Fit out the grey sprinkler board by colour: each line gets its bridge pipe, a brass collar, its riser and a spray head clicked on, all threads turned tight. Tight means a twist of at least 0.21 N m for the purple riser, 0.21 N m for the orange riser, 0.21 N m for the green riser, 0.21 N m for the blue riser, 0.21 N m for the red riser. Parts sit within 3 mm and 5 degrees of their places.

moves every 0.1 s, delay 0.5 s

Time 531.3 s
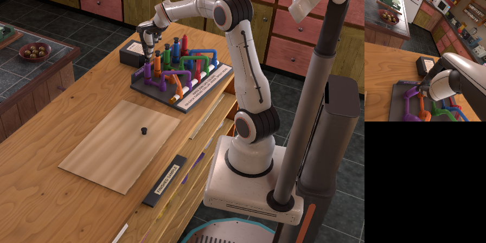C541 R476760668499600501452499588000t521556676i524574679m509562598r486558588l470557579e551652564

Rm500500496r500501496l500501497
hold
Rm500501497r499501498l500501498
Rm500502498r499501499
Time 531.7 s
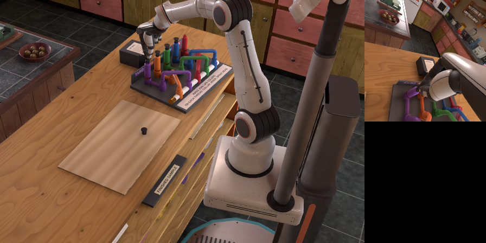C541 R476761669499600502452498587000t521555676i524572678m509562596r486559585l469557577e550653565

hold
Rr500501499
R501509498
R501504497
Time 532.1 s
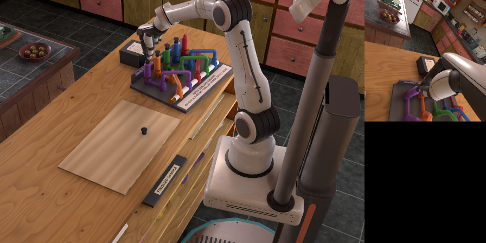C541 R476762669499600502452498587000t521555677i524572678m509563591r486560580l469559573e550653565

R501499497
R501494498
R501493498
Rt501509498i501493498
R501498499m500499501r500500501l501500501
Rt501508498i501495498m500499502
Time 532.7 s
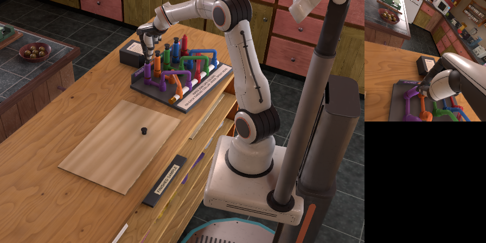C541 R476762669499600501452498587000t521556676i524572678m509564589r486561580l469559572e550653565

Rt501505499i500497499m500499505r500499504l501498503
Rt501503499i499500500m500499507r500498506l501498505
Ri500501500m500499509r500498508l501498507
Rt501506498i501497499m500499507r500498506l501498506
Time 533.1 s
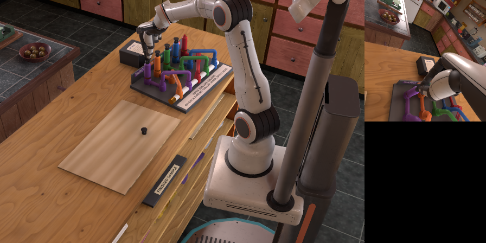C541 R476760668499600501452499588000t521556677i524572678m509564589r486561580l469559572e551653564

Rt501505499i501497499m500500503r500499502l501499502
Rt501503499i500501500m500500501r500499501l500500501
Rt500503499m500500502r500500502l500500501
Rt500503499i499502500m500500503r500500503l500500502
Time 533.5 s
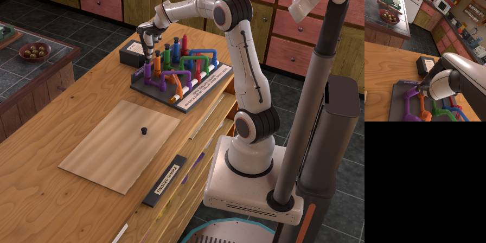C541 R476760668499600501452499588000t521555677i524573678m509562596r486559585l470557577e551653564

Rl501500502
Ri500502500
hold
hold
hold
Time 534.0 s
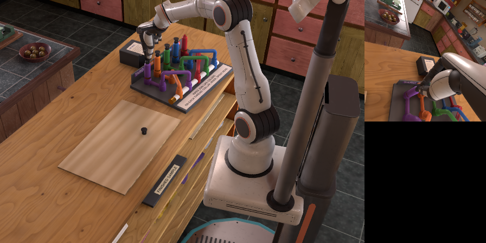C541 R476760668499600501452499588000t521554677i524571678m509562602r486557590l470556582e551653564

hold
hold
Rt501503499i500503501
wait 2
Rt500504498i500499499m500500499r500500499l500500499
R501496498m500500498r500500498l500500498
R501489494500501500500t500497499i499506500m500500499r500500499l500500499
R502484485500502500500t500488500i498519502m500500502r500500502l500500502
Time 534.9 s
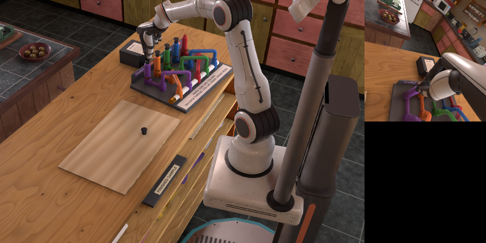C541 R476760668499600501452499588000t521555677i524573678m509562603r486558592l470556583e551653564

R503490468499505500500t500482500i497524502m500500503
R504501454499507500500i497526500m500500503r500500503
R504511448499507499500t500492500i499511498
R505517447499506499500
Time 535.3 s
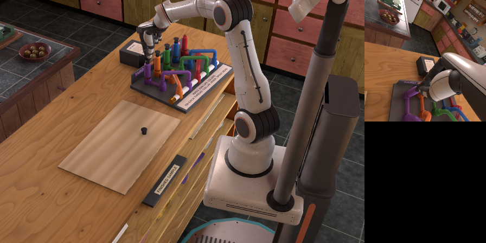C541 R476759667499600501452499588000t521553676i525571678m509562602r486558591l470556582e551652563

R504520448499505499500
R504521448498505499500t500501500i499500500
R504521449498506499500
R505522449498506499500
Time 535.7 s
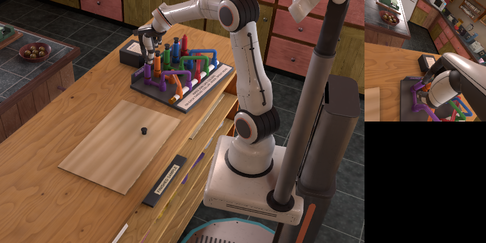C541 R477757653499600501459499591022t521537676i522597679m509562605r486558594l469556584e554648555

R505522449498506499500
R504522449498506499500
R504522450498505499500
R504523449498504499500
